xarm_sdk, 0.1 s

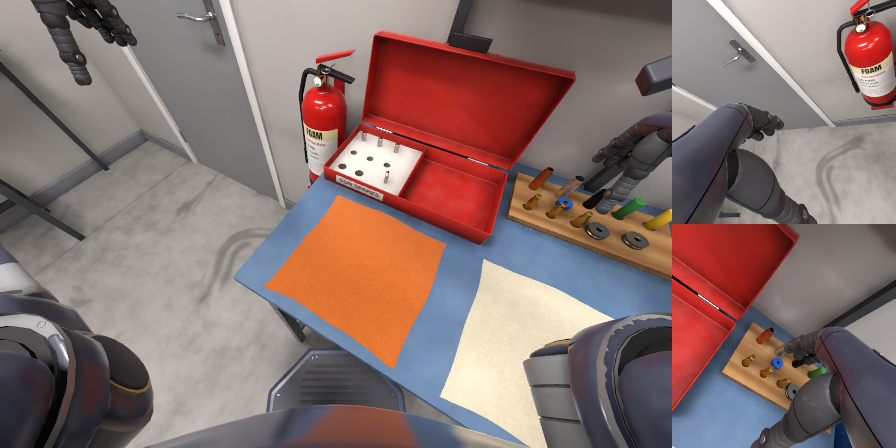R 370 -416 1054, 1 0 -100, 86 -51 1, 96, tips 15 -12 123, 21 106 124, 4 106 125, -12 107 122, -28 104 102. L 488 319 1181, 0 0 -100, -100 0 0, 96, tips 15 12 123, 21 -106 124, 4 -106 125, -13 -107 122, -28 -104 102. Base. Head 0 56. Camera 100 -1 1333, 56 0 -83, 0 -100 0
right.set_servo_cartesian([370.3, -415.7, 1054.4, 179.6, 0.1, 59.6])
right.set_gripper_position(850)
right.move_thumb(15.0, -12.1, 123.1)
right.move_index(21.1, 105.7, 124.2)
right.move_middle(4.0, 106.3, 125.3)
right.move_ring(-12.5, 106.6, 121.7)
right.move_little(-28.1, 104.4, 102.2)
left.set_servo_cartesian([487.8, 319.1, 1181.1, -179.8, 0.0, -90.0])
left.set_gripper_position(850)
left.move_thumb(15.1, 12.0, 123.1)
left.move_index(21.1, -105.7, 124.2)
left.move_middle(4.0, -106.2, 125.3)
left.move_ring(-12.5, -106.9, 121.5)
left.move_little(-28.1, -104.4, 102.2)
base.move(0.0, 0.0, 0.0)
head.move(0.0, 56.0)

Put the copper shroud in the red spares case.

right.set_servo_cartesian([376.0, -415.2, 1052.4, 179.8, 0.1, 59.6])
right.move_thumb(14.9, -12.0, 123.1)
left.set_servo_cartesian([494.1, 319.1, 1177.8, -180.2, 0.0, -90.0])
base.move(-0.8, -0.3, 0.0)
